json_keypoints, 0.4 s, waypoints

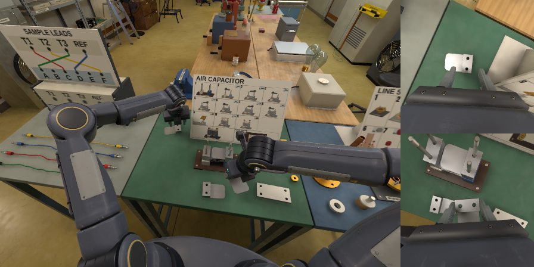R 380 -71 82, 28 13 -95, 42 -91 0, 56. L 625 206 67, 36 13 -93, 34 -94 0, 54. Base. Camera 52 11 629, 68 10 -73, 14 -99 0
{"right": {"points": [346.2, -86.0, 195.7, 364.0, -36.3, 81.5, 395.6, -105.1, 81.6]}, "left": {"points": [581.8, 189.7, 177.6, 637.3, 170.7, 66.5, 611.8, 240.5, 66.7]}, "base": [0.0, 0.0, 0.000]}

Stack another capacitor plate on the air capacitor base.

{"right": {"points": [403.5, -35.6, 262.4, 390.3, 11.2, 148.0, 448.4, -16.5, 148.1]}, "left": {"points": [582.1, 189.8, 177.7, 637.5, 170.7, 66.6, 612.1, 240.5, 66.8]}}
